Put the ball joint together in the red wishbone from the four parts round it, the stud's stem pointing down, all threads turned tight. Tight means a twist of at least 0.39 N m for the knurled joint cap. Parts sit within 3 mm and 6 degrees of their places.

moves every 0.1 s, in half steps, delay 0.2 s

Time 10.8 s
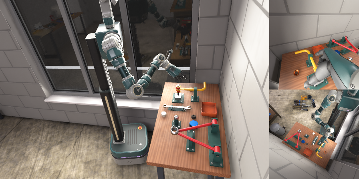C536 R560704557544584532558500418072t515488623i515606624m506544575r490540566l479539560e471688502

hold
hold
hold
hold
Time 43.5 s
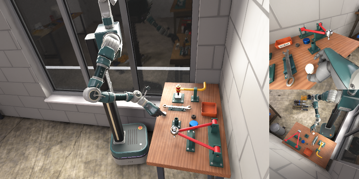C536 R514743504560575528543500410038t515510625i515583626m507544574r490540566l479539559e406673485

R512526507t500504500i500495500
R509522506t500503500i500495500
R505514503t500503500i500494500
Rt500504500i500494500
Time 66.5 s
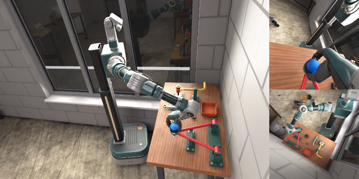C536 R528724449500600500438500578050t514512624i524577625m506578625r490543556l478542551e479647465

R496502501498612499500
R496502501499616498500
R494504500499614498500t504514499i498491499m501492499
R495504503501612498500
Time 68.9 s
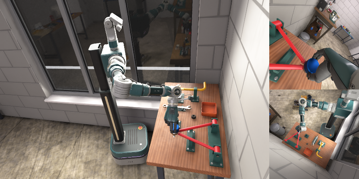C536 R528725449501600499466500406051t518513624i524579625m506579625r490543556l478542551e459646458

R495500503499504502500t499499500i499502500m500502500
Rt500498500i499502500m500502500
R498498501500500500500t500496500i500503500m500504500
Rm500503500
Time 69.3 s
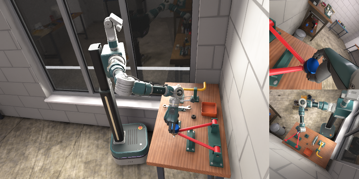C536 R527725449500600499458499409055t517511624i523581625m506581625r490543556l478542551e463644459

R499498502500488500500t499496500i500505500m500505500r500499502l500499502
R499498502500464500500t499495500i500506500m500506500r500499504l500499503
R498498501500438500500t498496500r500497505l501497504
R495498503500418500500m500503500r500499506l501499505
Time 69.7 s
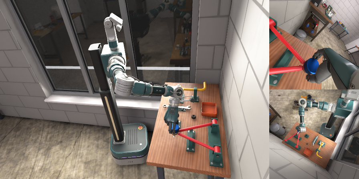C536 R528725449500600500463499407064t517507624i523586625m506586625r490542557l478541552e463644459

R498500506502408499500e380656484
R500502506502400499500r500501503l500500503
R496500499500396500500r500500502
R498498501498392499500r500500502l500500502e407602531
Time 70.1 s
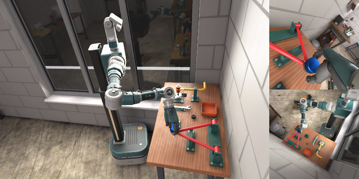C536 R528725449500600501518501402071t515503624i523590625m506590625r490541564l479540557e445662455

R496498501498390499500
R496498501499392498500
R498498499501396498500
R500500500500400500500
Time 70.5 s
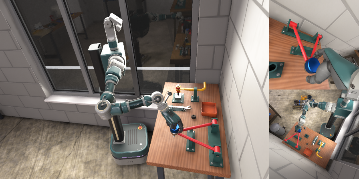C536 R527725449499600500580501440072t515503624i523590625m506590625r490541566l478539559e426684460

R500500500500400500500
R499498502500398500500
R499498502500394500500
R499498504502392501500
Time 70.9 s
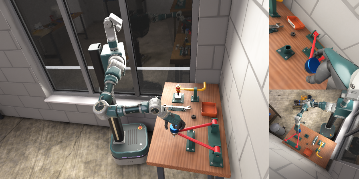C536 R527725449499600500599501513072t515503624i523590625m506590625r490541566l478539560e424685461

R499500504502392501500e575426475
R499498504502396501500e590386474
R496496501500404500500
R494494498501412498500e622346502
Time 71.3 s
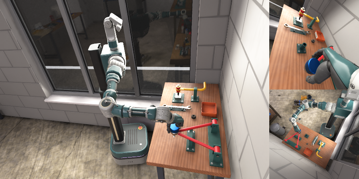C536 R527726449499600500571501570072t515503624i523590625m506590625r490541566l478539560e434677457

R494492498501416498500t500503500i500498500m500498500
R497498505502406501500t500506500m500497500
R500498506502392501500t500502500m500498500
R500500506502384501500t500504500i500498500m500498500
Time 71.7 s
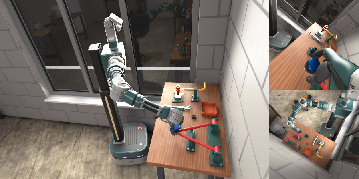C536 R527725448500600499509501600067t515506624i523588625m506589625r490541566l478539560e462648458

R498500506502388501500t500513500i500493500m500493499r500500498l501500498
R495498505502408501500t500503500i500496500m500496500r500499500l501500500
R495496503502432501500t500510499i500494500m500494499r500500499l500500499
R495496503500462500500t498497500i501500500m500500501r500500501l500500501
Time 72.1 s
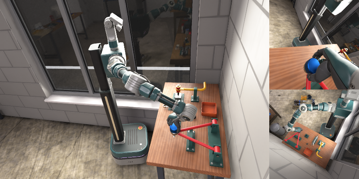C536 R528725449500600500439500580055t517512625i523583625m506583625r490540565l479539559e480646466

Ri500501500m500501500
R497498505i500502500
Ri500497500m500497500
R496498501500500500500i500495500m500495500
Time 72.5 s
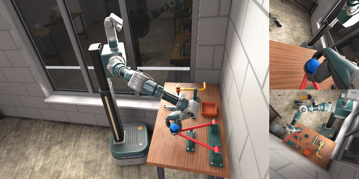C536 R528725449500600500427500568058t515510625i524583625m506583625r490540566l479539559e482645467

R496498501i500495500m500495500
Rt500506500i500498500m500499500
Rt501522497i499492499m500492498r500500498l500500498
Rt503537491i499484497m500484495r500500497
R497498503500504500500t504539489i498481496m500482494r500500497l501500497
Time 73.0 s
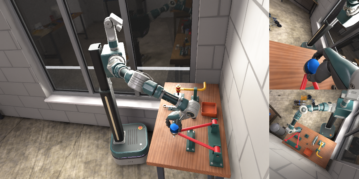C536 R527725449500600500427500568053t515511625i524579625m506579625r490540566l479539559e482645467

R497498503500524500500t503532492i498484497m500484496r500500497
R495498505498548499500t502526495i498488498m499488497r500500497l501501498e488506491
R495498503498578499500t502520497i499491499m499491498r500500497l501500498
R497498503498600499500t502514498i499494499m500494499r500500497l500500498
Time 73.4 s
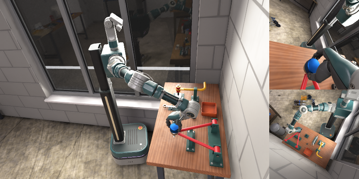C536 R528725449500600500431500572049t515514624i524578625m507579625r490540562l479539556e481646467

R495498503499612498500t502510499i499496499m500496499l500500498
R496498501499614498500t502506500i499497500m500497500r500501497l500500498
R495500503499610498500t502508500i499495500m500495500l500501498e366558460
R495500503498606499500t502513498i499492499m500491498
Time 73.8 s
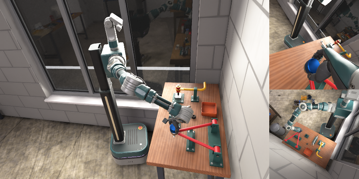C536 R527725449500600499495501600051t514513624i524579625m506580625r490540559l479540553e463648459

R498502506498604499500t503517497i499489498m500489497r499501499e366652491
R501502504499608498500l500501499e385642511
R498498501499610498500t503521497i499488499m500488498r500501499
R496498499496610499500i499489499r500502499
